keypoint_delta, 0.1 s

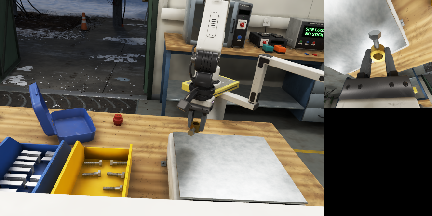R 130 373 684, 0 100 0, -90 -1 44, 25. Camera 1441, 4 43 90, 100 -8 0

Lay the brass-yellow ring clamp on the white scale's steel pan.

R534518473479500511522501485
